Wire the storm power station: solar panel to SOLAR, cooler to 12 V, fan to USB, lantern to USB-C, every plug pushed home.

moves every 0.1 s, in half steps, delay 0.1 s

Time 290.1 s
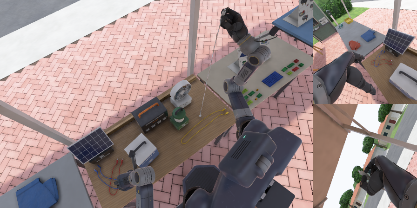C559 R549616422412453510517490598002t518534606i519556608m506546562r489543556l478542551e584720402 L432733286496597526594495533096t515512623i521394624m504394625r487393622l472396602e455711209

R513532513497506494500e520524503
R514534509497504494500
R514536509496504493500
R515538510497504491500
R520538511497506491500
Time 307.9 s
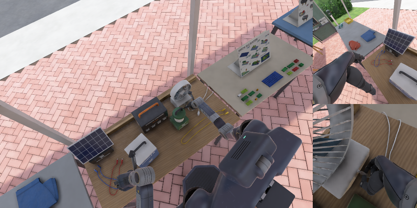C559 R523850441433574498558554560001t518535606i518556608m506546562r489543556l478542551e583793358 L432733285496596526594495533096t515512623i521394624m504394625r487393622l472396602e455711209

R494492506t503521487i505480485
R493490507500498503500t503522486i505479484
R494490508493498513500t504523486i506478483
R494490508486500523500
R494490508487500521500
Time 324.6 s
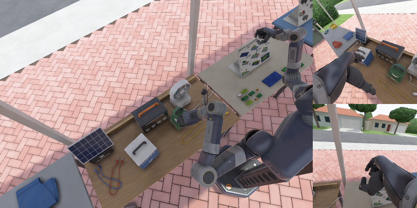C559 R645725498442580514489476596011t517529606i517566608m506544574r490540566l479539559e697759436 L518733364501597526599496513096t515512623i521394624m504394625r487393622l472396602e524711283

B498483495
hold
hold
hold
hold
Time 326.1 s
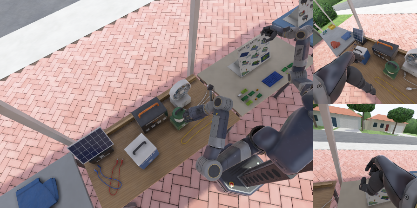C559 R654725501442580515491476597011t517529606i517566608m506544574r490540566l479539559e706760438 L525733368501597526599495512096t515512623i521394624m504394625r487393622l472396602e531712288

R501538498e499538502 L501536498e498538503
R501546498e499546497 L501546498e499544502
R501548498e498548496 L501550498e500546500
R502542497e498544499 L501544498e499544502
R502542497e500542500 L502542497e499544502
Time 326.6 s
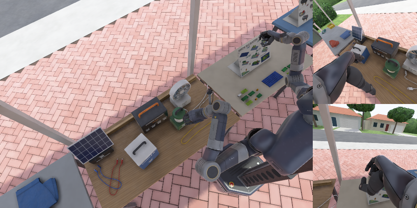C559 R654736501442580515491476597011t517529606i517566608m506544574r490540566l479539559e706771437 L525744369501597526599496511096t515512623i521394624m504394625r487393622l472396602e531722288

R501542498e500542500 L502542497e499542502
R501538498e499538502 L501538498e499538502
R501536498e499538502 L501536498e499538502
R501538498e499540502 L501538498e499540502
R501542498e498544499 L502542497e499544502
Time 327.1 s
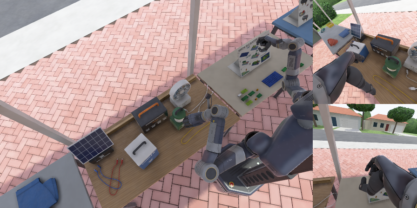C559 R654747501442580515491476597011t517529606i517566608m506544574r490540566l479539559e706782437 L525756369501596526599496512096t515512623i521394624m504394625r487393622l472396602e531733288

R502540497e498542499 L502540497e499542502
R502536497e499538502 L501536498e499538502
R501538498e499538502 L501538498e499538502
R501538498e499538502 L501538498e499538502
R501536498e499538502 L501538498e499538502
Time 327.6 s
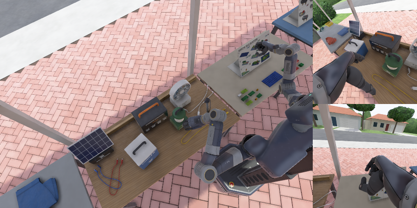C559 R654759501442580515491476597011t517529606i517566608m506544574r490540566l479539559e706793437 L525767369501596526599495512096t515512623i521394624m504394625r487393622l472396602e531745288

R501530498e500532504 L501530498e501536503
R501520498e501524506 L501520498e500526504
R502508497
hold
hold
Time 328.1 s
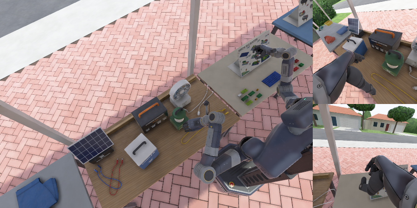C559 R654766501442580515491476597011t517529606i517566608m506544574r490540566l479539559e706800438 L525774369501597526599495512096t515512623i521394624m504394625r487393622l472396602e531752288

hold
hold
hold
Li499500500m500507500r500502500
Li497500500m500533494r500520501l501508504
Li495500500m501555473r501551487l503537506
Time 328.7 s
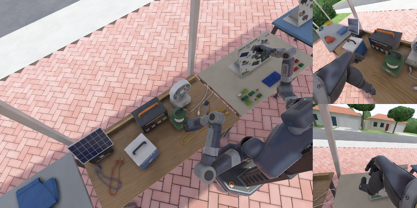C559 R654765501442580515491476597011t517529606i517566608m506544574r490540566l479539559e706800438 L525774369501597526599495512096t515512623i521394624m504398625r487395622l472396602e531752288

Li495500500m502551457r502562458l507561486
Lm502528461r502542447l506553460
Lr502516462l505527456
Lm500503492r501502486l501504474
Lm500500494r500500498l500500491
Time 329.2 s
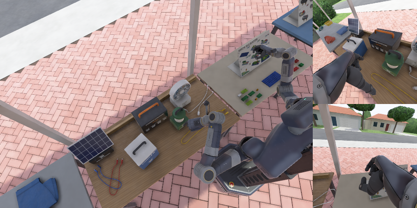C559 R654765501442580515491476597011t517529606i517566608m506544574r490540566l479539559e706800438 L525774369501597526599495512072t515512623i515395624m506456579r490460570l479462567e531752288

Lr500500498
Ll500500498
Lr500500498l500500498
Lr500500498
Ll500500498
L504508505502500501500t500492502i500514502r500499499e500496500
L508526517504498500500t500488501i500517498e501490503
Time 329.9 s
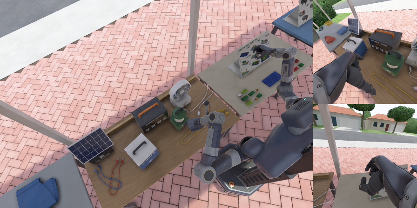C559 R654766501442580515491476597011t517529606i517566608m506544574r490540566l479539559e706800438 L525774369501597526599495512072t515512623i515395624m506456574r490461567l479461561e531752288

L513544532509496501500t500489501i500515496e497490508
L517562544512496500500t500490498i500512486e492498521
L520572553514496500500t500491494i501512485e487502532
L520578558515496498500t500488486i501511488e482512543
L520580558516496501500t500489484i501510495e479526555
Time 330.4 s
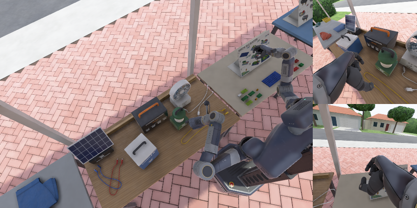C559 R654766501442580515491476597011t517529606i517566608m506544574r490540566l479539559e706800438 L528787379500594534599495514042t515495623i515420612m506456574r490460566l478461560e529751293

L523580557516496501500t501489488i501510499
L522578559516496501500t501488494i500505500
L520578558516494501500t501490498i500505500e483568567
Re497500501 L516580560513490501500i500501500e489568576
L512578562509482501500t500498499i501506498m500500499r500500498l500499499e496556592
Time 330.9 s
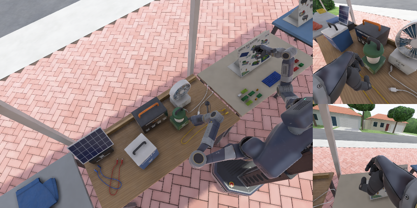C559 R654765501442580515491476597011t517529606i517566608m506544574r490540566l479539559e706800438 L533809396499588548598492517018t517477606i517432608m506456574r490460566l478461560e524763309

L504572564506476502500t500503500i500502500m500501500r500500499e505552600
L496564562501470503500t500498500r500500501e513546603
L491556556498466503500m500500501r500500501l501500500e521538601
L487546551496464502500t501496500e526532593
L485542545494464501500t501495499i501506498m500499499r500500499e530528583
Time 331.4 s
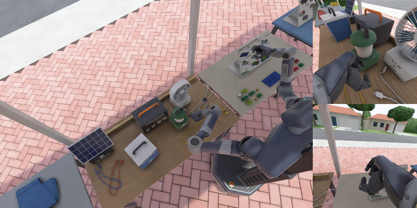C559 R654766501442580515491476597011t517529606i517566608m506544574r490540566l479539559e706800438 L533828414485586549592493540012t517474606i518435608m506457574r490460566l478460559e526776335

L485538545494464501500t501489495i502512494m500500497r500500497l500500498e535526579
L484536544494464501500t500499500i500499500m500500501r499500500l500501500e543524582
L484538544494464501500m500500502r500500501e548522578
L485536542496468502500m500500502e551520573
L487530535496472502500l500500501e548512562
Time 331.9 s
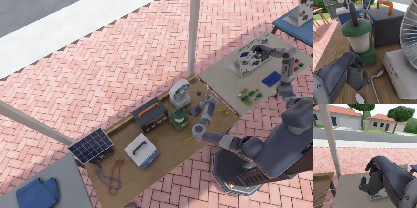C559 R654766501442580515491476597011t517529606i517566608m506544574r490540566l479539559e706800438 L528840427469588536573497569006t518468605i518438607m506457574r490460566l479461559e536783357

L488522526497478501500
L492514516497486501500
L496508507500492500500
L499502502
hold
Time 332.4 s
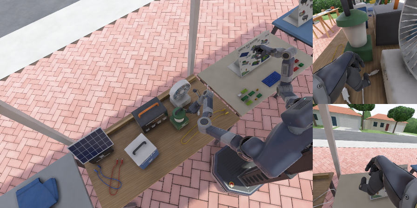C559 R654766501442580515491476597011t517529606i517566608m506544574r490540566l479539559e706800438 L526846433463589527559500581009t517470606i518435607m506457574r490460566l479461560e546786368

hold
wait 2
R499498497
L499498494
hold
hold
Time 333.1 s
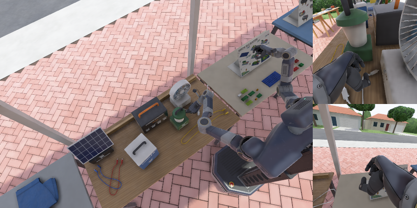C559 R654766501442580515491476597011t517529606i517566608m506544574r490540566l479539559e706800438 L526846433463589527559500581009t517470606i518435607m506457574r490460566l479461560e546786368

hold
L490514505
L478528512
L476536515499498502500
L480538513
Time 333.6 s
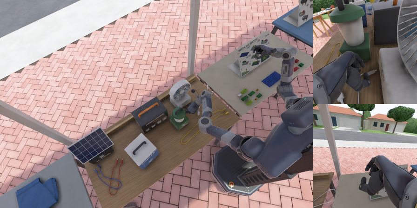C559 R654766501442580515491476597011t517529606i517566608m506544574r490540566l479539559e706800438 L522850435463589527559500581009t517470606i518435607m506457574r490460566l479461560e548787369

L486534507500500500500
L492528502
L497524498
L499520497
L499510497
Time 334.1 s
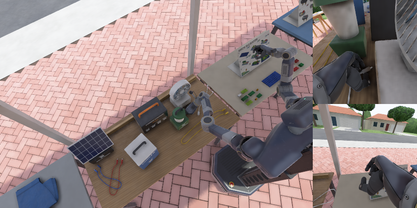C559 R654766501442580515491476597011t517529606i517566608m506544574r490540566l479539559e706800438 L520859437462589526558501581009t517470606i518435607m506457574r490460566l479461560e553791372

L499506497t500501501
hold
hold
Lt500496501i500504501
hold
Li500504501
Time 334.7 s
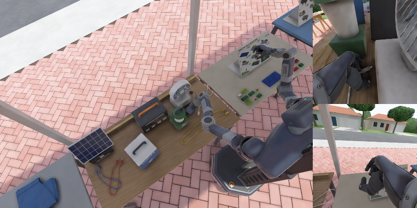C559 R655766501442580515491476597011t517529606i517566608m506544574r490540566l479539559e706800438 L520859437462589527558501581007t518469606i518437608m506457574r490460566l479461560e554791373

Li500505500
Lt499498500
Li500505500
Lt499502500i500501500
Lt500499499i501502499m500500498r500500498l500500499
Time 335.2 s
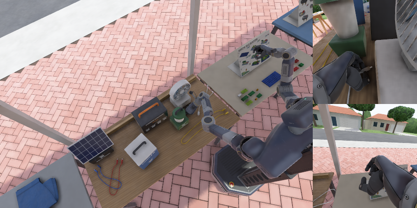C559 R655766501442580515491476597011t517529606i517566608m506544574r490540566l479539559e706800438 L519859437462589527558501581002t518466606i518441608m506457574r490460566l479461560e554791373

Lt500498499m500500497r500500497l501500497
Lt500497499i501503499m500500497
Lm500500497r500500497l501499497
Lm500500497r500500497l501500497
hold
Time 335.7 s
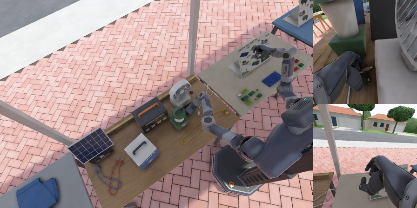C559 R655766501442580515491476597011t517529606i517566608m506544574r490540566l479539559e706800438 L520859437462589527558501581001t519466605i519442607m506457570r490460562l479461556e554791373

Lm500500497r500500497l500500498
hold
L499500497t500494498i500506498m500500497r500499498l500499499
L499494497t500489495i501511495m500499498l500499499
L499486497t501487493i502513493m500499498r499499499l500499499
L499478497t501490496i502509495m500499498r499499498l500499498
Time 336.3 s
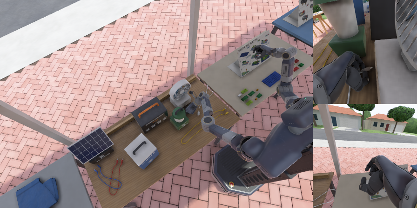C559 R654766501442580515491476597011t517529606i517566608m506544574r490540566l479539559e706800438 L520859437462589526558500581000t518465605i519443607m506456565r490459559l479460553e554791373

L500468496t501494498i501506497m500499498
L502460497r500499498e488476500
L499458497r500499499l500499499
L499462497i501506497m500500499
L499476497
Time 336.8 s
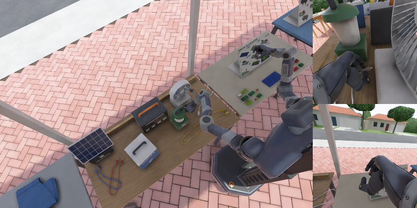C559 R654766501442580515491476597011t517529606i517566608m506544574r490540566l479539559e706800438 L520849437462589527558500581001t518465606i518443607m506455563r490458556l478458551e550787372

L499488497
hold
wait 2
Rt500497505i499504506
Rt500487514i497516515
Rt501475518i497530516
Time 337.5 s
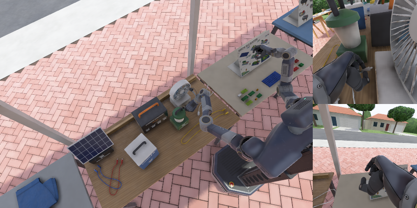C559 R654766501442580515491476597014t517527609i517568612m506544574r490540566l479539559e706800438 L520847437462589527558500581001t518465606i518443608m506455562r490458556l478458551e549785371

Rt500467512i499533508
Rt498472503i501522501
Ri501510499
Rt498493498
hold
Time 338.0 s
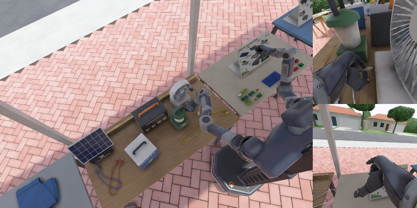C559 R654766501442580515491476597070t516489623i515606624m506544574r490540566l479539559e706800438 L520847437462589527558500581001t518465606i518443608m506455562r490458556l478458551e549785371

hold
hold
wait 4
R475498494503498499500t500513502i500494502 L507498497501504498500
R450498489506494499500t500518502i500488502 L515498495501510498500
R423498484509490496500t500516501i500488501 L520498494504516498500
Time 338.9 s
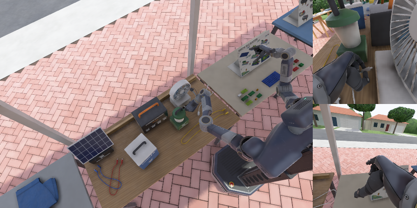C559 R651766501442580515490475596063t515494624i515602625m506544574r490540566l479539559e705800438 L521847437463589528560500580001t518465606i518443608m506455562r490458556l478458551e549785371

R405496482512488496500t500512500i500490500 L526496493505520496500
R397496479514488497500t500512500i500491499 L533496490506524494500
R394496480514488497500t500515500i500490500e457498508 L535498487506526494500
R393498479514488497500t500513500i500489500e457494508 L531502482504526493500e472498463
R392498479514488497500t500510500i500488500e454494506 L523504479504524490500
